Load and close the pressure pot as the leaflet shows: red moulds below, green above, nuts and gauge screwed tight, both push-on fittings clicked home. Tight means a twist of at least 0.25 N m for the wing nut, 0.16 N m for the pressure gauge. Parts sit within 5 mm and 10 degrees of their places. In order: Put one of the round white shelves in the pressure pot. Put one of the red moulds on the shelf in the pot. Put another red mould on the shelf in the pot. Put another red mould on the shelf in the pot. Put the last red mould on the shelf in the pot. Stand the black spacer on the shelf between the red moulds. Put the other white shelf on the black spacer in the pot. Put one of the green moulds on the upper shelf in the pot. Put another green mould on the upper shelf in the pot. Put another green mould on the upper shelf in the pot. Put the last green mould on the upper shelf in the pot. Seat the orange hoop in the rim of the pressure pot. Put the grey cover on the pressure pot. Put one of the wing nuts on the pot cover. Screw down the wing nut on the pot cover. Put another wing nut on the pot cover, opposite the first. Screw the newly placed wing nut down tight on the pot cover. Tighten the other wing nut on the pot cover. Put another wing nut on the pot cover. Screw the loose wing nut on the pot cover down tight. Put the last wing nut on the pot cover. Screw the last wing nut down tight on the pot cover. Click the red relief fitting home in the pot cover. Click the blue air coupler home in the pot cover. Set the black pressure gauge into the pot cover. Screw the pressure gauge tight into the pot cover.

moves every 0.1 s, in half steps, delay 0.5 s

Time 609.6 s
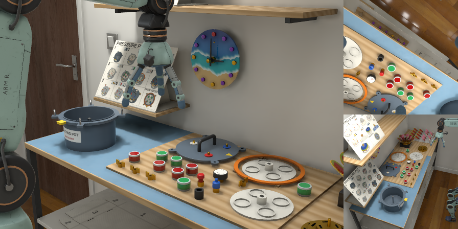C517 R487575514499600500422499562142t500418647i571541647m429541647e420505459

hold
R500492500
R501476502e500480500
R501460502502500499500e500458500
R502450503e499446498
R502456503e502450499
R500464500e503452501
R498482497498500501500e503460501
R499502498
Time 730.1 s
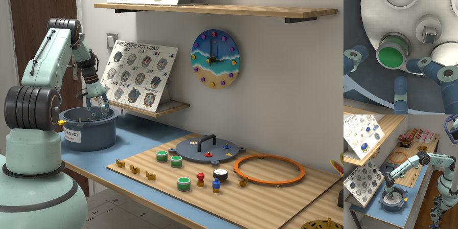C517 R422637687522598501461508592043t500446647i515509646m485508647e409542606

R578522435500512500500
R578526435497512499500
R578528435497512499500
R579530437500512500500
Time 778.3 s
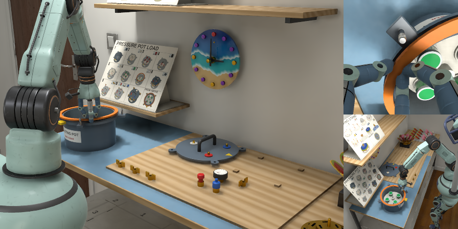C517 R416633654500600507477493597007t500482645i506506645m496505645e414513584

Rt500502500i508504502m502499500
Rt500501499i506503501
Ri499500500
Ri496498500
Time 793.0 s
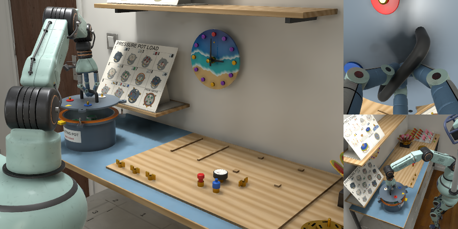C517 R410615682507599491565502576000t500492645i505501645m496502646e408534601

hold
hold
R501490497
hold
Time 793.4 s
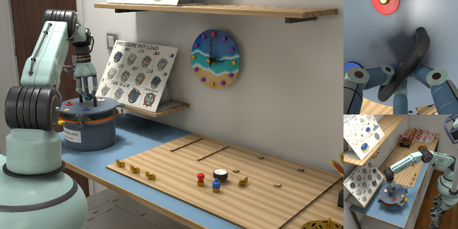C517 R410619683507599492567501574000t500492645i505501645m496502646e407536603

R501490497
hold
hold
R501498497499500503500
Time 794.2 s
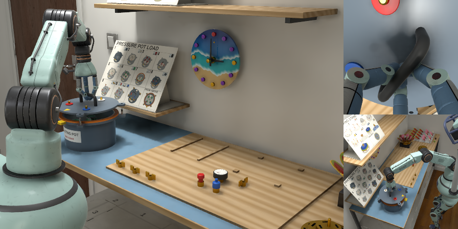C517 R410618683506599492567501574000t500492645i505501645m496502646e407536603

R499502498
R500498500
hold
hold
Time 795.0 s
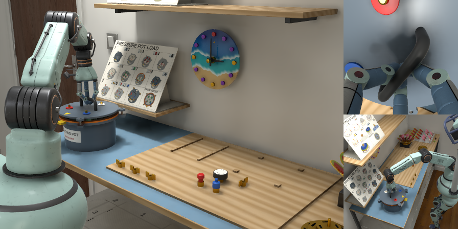C517 R410623682505600492567503574000t500492645i505501645m496502646e408537603

R499504498
R501498497
hold
hold
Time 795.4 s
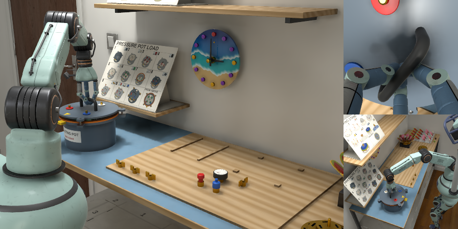C517 R410624682505600492567503574000t500492645i505501645m496502646e408537603

hold
R499500498t500519489i476487481m525486480
Rt500499500i499500500m501500500
Rt500498500i502501500m498501500
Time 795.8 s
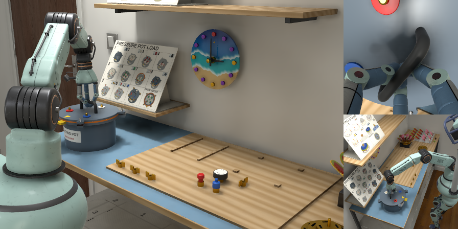C517 R410626682505600492567503574000t500492645i505501645m496502646e408538604

Rt500496499i503502499m497502499
Rt500490500i510506499m489506499
Rt500480501i516510500m485509500
Rt500486501i513509501m486508500
Rt500494501m491505501
Ri503503501
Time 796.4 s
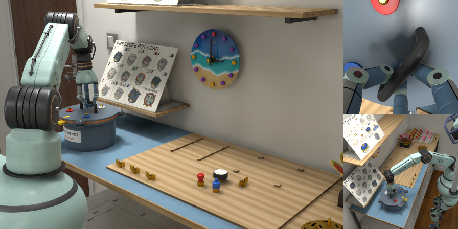C517 R410626682505600492567503574000t500490646i507502646m494503647e408538604

hold
hold
hold
R500488500
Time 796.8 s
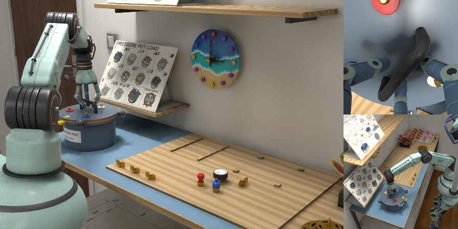C517 R410626682505600492567503574030t500474646i519510645m482510646e408538604

R500468500
R510446494500496500500
R529430479500490500500
R553436460501486502500
R574466444499482503500
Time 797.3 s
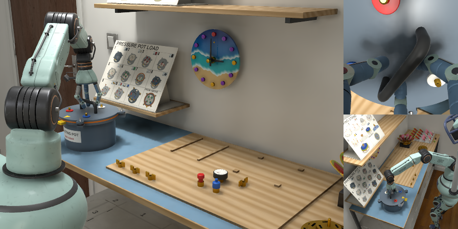C517 R410626682505600492567503574035t500474646i522513646m478513647e408538604

R584494437498480501500
R587510435498478501500
R587518435499478503500
R587522435499476503500
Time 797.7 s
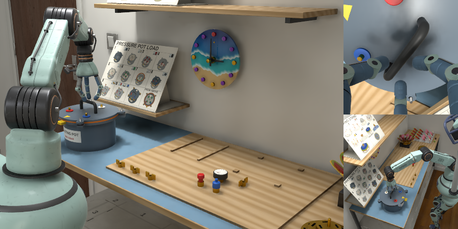C517 R413616680505600492565503576035t500474646i522513646m478513647e409532600

R587524435501476502500
R586526437500474500500
R585524436498474501500
R587524435499474503500
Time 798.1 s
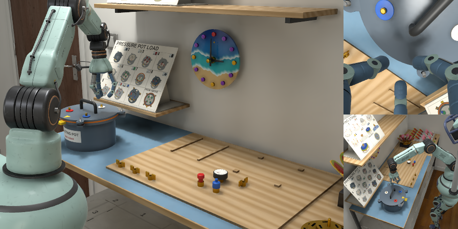C517 R430612667504600493553504585035t500474646i522513646m478513647e417520590

R587526435499472503500
R587526435498470501500
R585526436500472500500
R587524435501472502500
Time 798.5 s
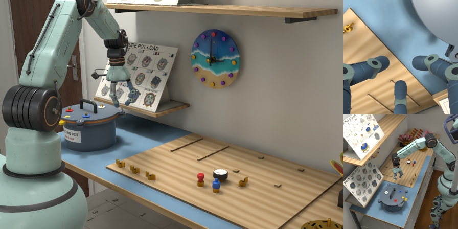C517 R449618653504600494536504593035t500474646i522513646m478513647e426515582

R587524435501470502500
R585526436500470500500
R586526437500472500500
R585526436500472500500
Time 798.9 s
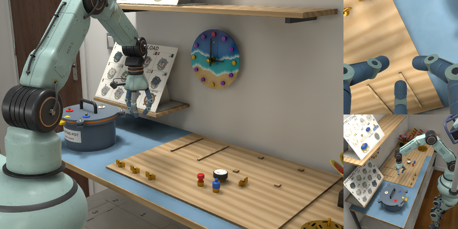C517 R468623639503600495516505599035t500474646i522513646m478513647e434513576

R587526435500472500500
R587524435500472500500
R587524435500472500500
R585524436500472500500
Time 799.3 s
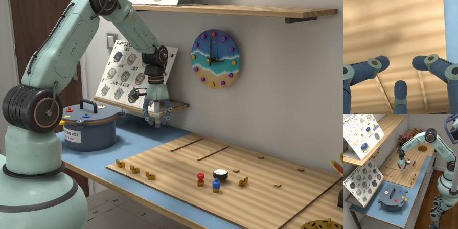C517 R487629624502600497494503600035t500474646i522513646m478513647e443514571

R587526435500472500500
R587526435500474500500
R585524436500476500500
R587526435500476500500
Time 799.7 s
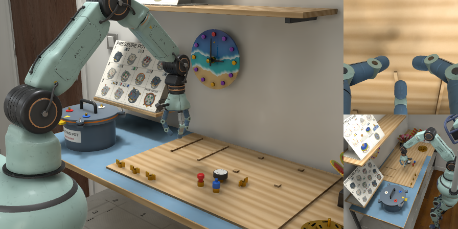C517 R506635610502600498473503596035t500474646i522513646m478513647e454517566

R586528437500478500500
R587530435500478500500
R580530439500480500500
R576532443502482499500
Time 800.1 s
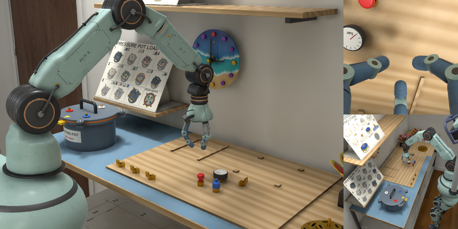C517 R524640596501600499454502589035t500474646i522513646m478513647e465523561

R559530458502486499500
R537524472499492498500
R517516486499496498500
R505508497
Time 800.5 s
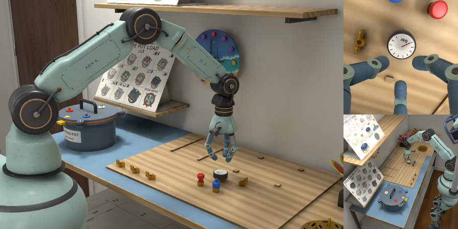C517 R543646582500600499439501579035t500474646i522513646m478513647e477534555

hold
R500500500
hold
hold
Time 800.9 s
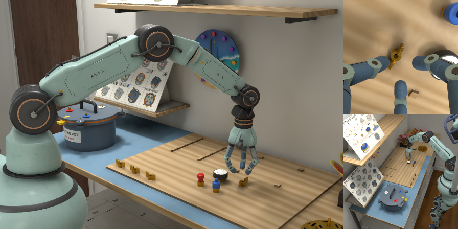C517 R556652572500600500431500572035t500474646i522513646m478512647e485544550

hold
R499500503
hold
hold
hold
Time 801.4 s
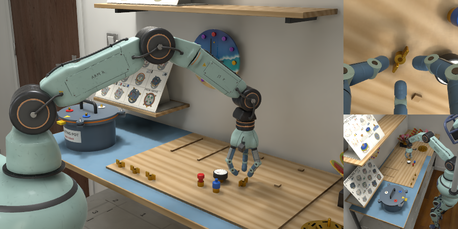C517 R557653571500600500431500572035t500474646i522513646m478512647e486545550

R501514502
R502528503
R502538503
R501540502
R501532502
R501522502
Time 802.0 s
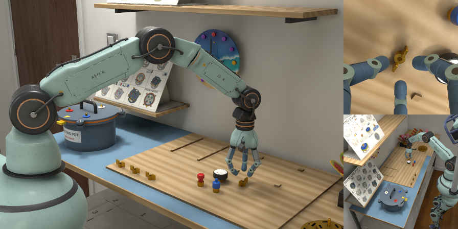C517 R557653572500600500431500572035t500474646i522513646m478512647e486545550

R500510500
hold
hold
Rt500505500i496498500m505498500
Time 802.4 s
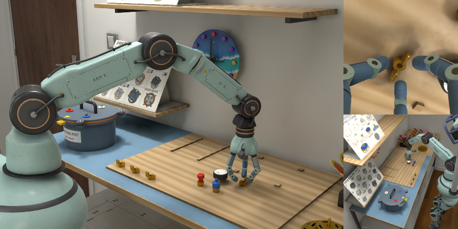C517 R557661572500600500431500572035t500474646i522513646m478512647e487550551

hold
R500502500t500505500i496498500m505497500
Rt500505500i496497500m505497500
Rt500505500i496497500m505497500
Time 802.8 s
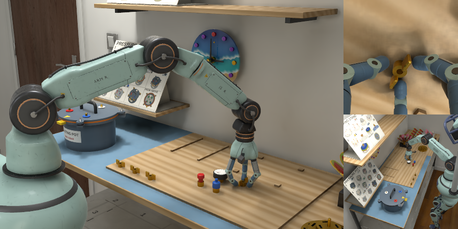C517 R557664572500600500431500572035t500474646i522513646m478512647e488552551

Rt500505500i496497500m505497500
Rt500505500i496498500m505497500
Rt500499500i496497500m501499500
Ri495497500
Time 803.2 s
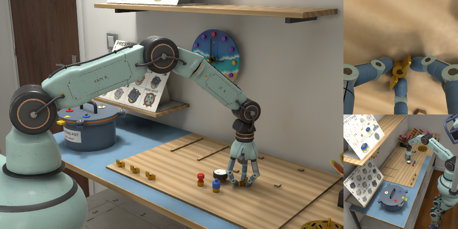C517 R557664572500600500431500572026t500480646i518511646m483510647e488552551

Rt500499499i495496499
Ri497498499
Rt500508497i493495496m509495496
Rt500514494i486491491m517490490
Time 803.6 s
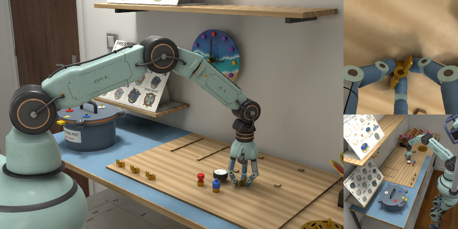C517 R557664573500600500431500572017t500484647i515509647m487508647e488552551

Rt500518491i481488487m522487486
hold
Rm520488487
Rt500516492
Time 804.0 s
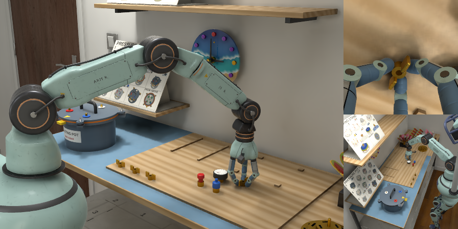C517 R557664572500600500431500572017t500481647i512508647m486508647e488552551

hold
hold
hold
R500480500
R496456505
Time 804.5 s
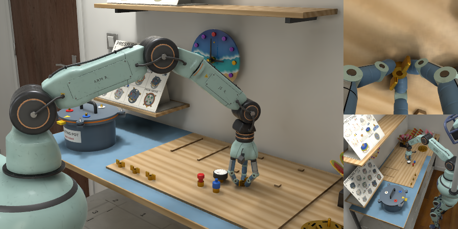C517 R557664572500600500431500572013t500484646i512507646m488507646e488552551

R478434522500496500500
R455424542500494500500
R437434559500492500500
R428452568499492503500
R425464575499492503500i481490488m519487487
R422470577501490502500
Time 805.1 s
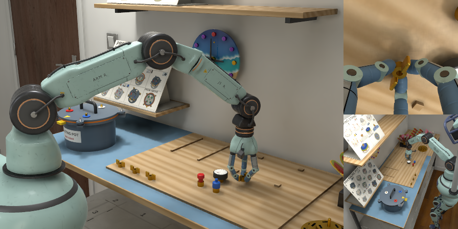C517 R556658573500600500430500572013t500484646i512507646m489507646e487549551

R419476576501490502500
R421480575500490500500
R422480577500490500500
R422480577499490503500
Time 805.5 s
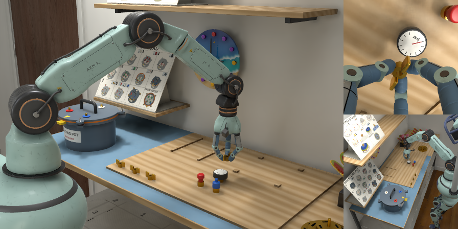C517 R543645586500600500426500568013t500484646i512507646m489507646e478535556

R419480576499490503500
R421480575501490502500
R420480578501488502500
R420480578501488502500
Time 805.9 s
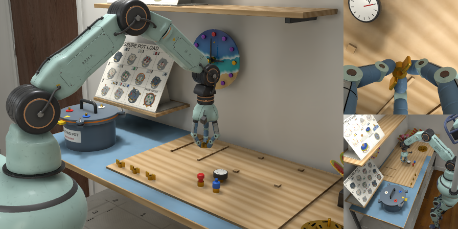C517 R525640603501600500421501562013t500484646i511507646m488506646e467527563

R422480577500488500500
R421480575500490500500
R420480578501490502500
R422480577501490502500
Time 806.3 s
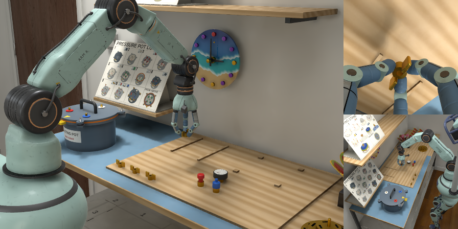C517 R508635620500600499417500555013t500484646i511507646m488506646e457523570

R421480575501488502500
R421480575501488502500
R420480578500490500500
R422480577500490500500
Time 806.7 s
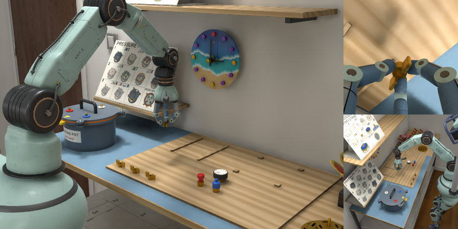C517 R490631636500600499412500548013t500484646i511507646m488506646e448521577

R422480577501490502500
R421482575501492502500
R419482576501492502500
R421484575500492500500
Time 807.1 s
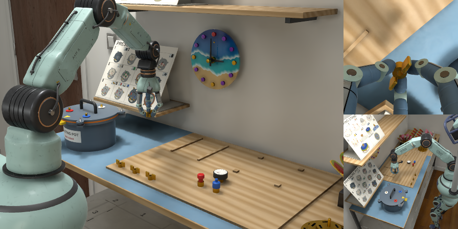C517 R473626653499600499409500541013t500484646i511507646m488506646e440522584

R426488572500492500500
R432494566501494502500
R450504549501496502500
R472510527
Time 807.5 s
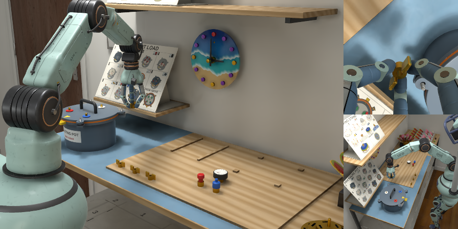C517 R455622670499600499406500534013t500484646i511507646m488506646e432527592

R490506510
hold
R500500500i482488488
hold
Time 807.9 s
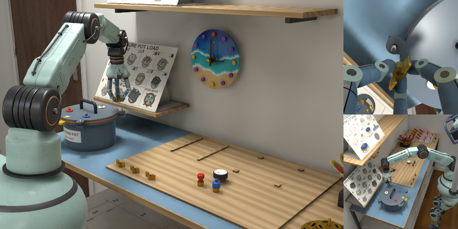C517 R440620685499600498404500529013t500484646i511507646m488506646e424538601

hold
B500503500
B500508500
B500514500
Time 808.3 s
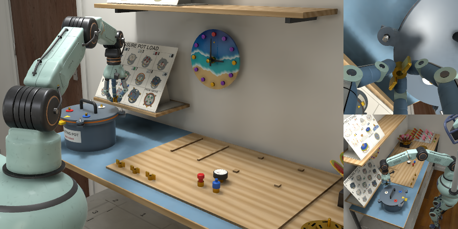C517 R438621687499600499404499529013t500484646i511507646m488506646e423542604

B499520500
B499525500
B499529500
B500532500
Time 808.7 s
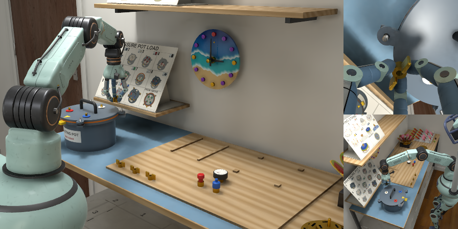C517 R437621687499600499404499529013t500484646i511507646m488506646e422542604

B500534500
B499535500
B499535500
B499535500
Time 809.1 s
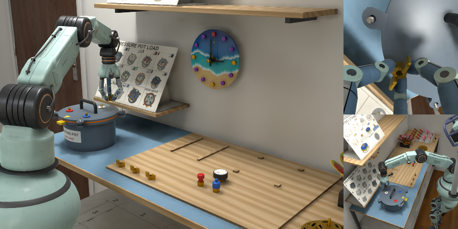C517 R430621694499600499404499529013t500484646i511507646m488506646e417542609

B499533500
B499530500
B500526500
B500522500
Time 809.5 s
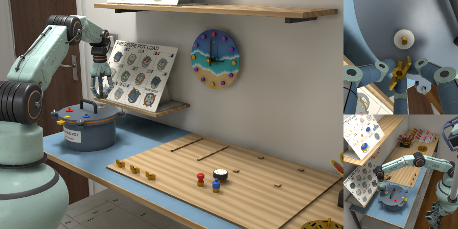C517 R419622704499600499404499529013t500484646i511507646m488506646e406542619

B500516500
B499511500
hold
hold
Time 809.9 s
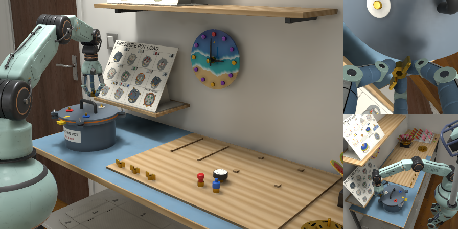C517 R408622713499600499404499529013t500484646i511507646m488506646e395542629

hold
hold
hold
hold
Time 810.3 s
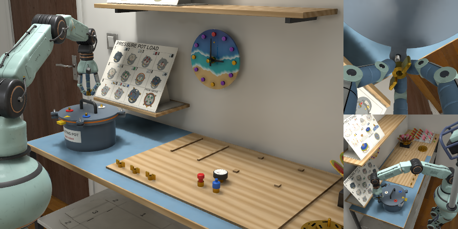C517 R404622718499600499404499529013t500484646i511507646m488506646e389542634

hold
R503510501
R506520503
R505522504
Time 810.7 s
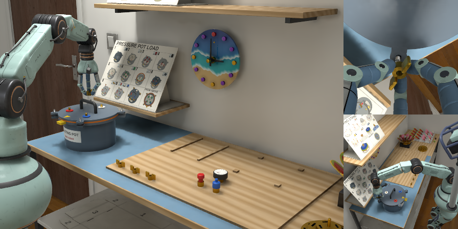C517 R404622717499600499404499529013t500484646i511507646m488506646e389542634

R501518502500502500500
R500514500500520500500
R500510500500542500500
R501508502500558500500
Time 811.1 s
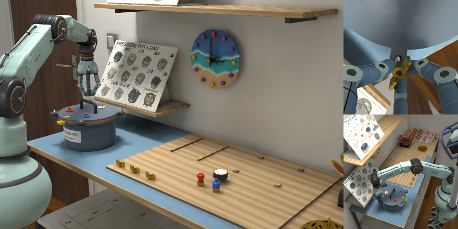C517 R404623717499600499404499529013t500484646i511507646m488506646e389542634

R501508502500568500500
R501508502500570500500
R500508500500564500500
R500506500500546500500
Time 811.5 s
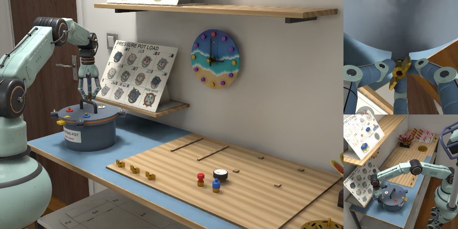C517 R405627718499600499408499539013t500484646i511507646m488506646e390544635

R500506500500530500500m520486486
R500504500500540500500
R501504502500558500500
R501504502500568500500i481491488m518484486
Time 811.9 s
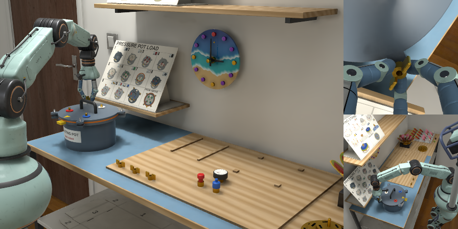C517 R405628718498600499437500578013t500484646i511507646m488506646e390545635

R501504502500566500500
R501504502500540500500i480492488
R500504500500514500500
hold
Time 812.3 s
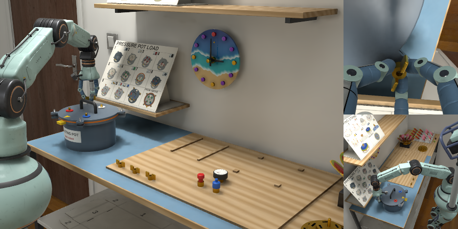C517 R405629718498600499465500594013t500484646i512505646m489508646e390545635

hold
Rt500498499i499500498m502497497
Rt500494499i504502500m496502500
Rt500495498m490506504
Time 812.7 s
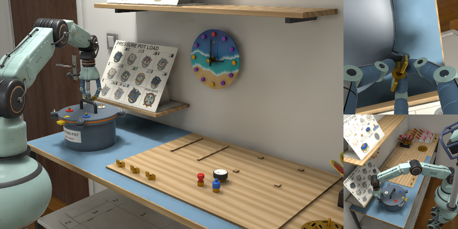C517 R405629718499600500502500600013t500484646i512505646m489507646e390545635

Rt500494499i504503500m490506504
Rt500497500i504503499m490506503
Rt500499502i505504501m490505503
Rm490505502
Ri502502501m491504501
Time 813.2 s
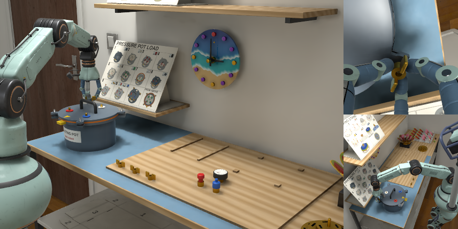C517 R405629718499600500503500600018t500480645i514506646m487508646e390545635

Rm493504500
Rm493504500
Rm492504500
Rm492504499
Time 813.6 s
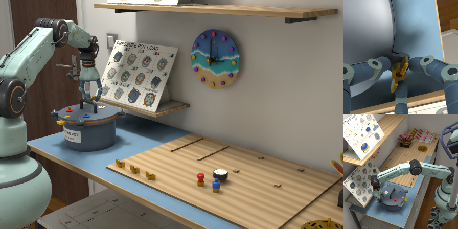C517 R405630718498600500503500600034t500476646i519510646m475516650e390545635

Rm498501500
R492494498501500497500m498501500
R481488495m498501500
R452490484m498501500
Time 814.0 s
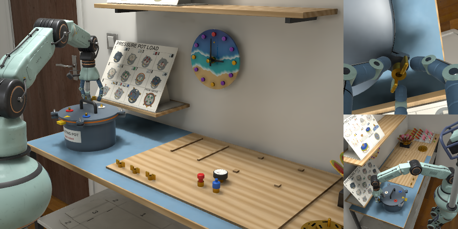C517 R405630718498600500503500600041t500477647i520511646m466520651e390545635

R434498473
R460498465m498501500
R498500464m499500499
R507500459m498499499
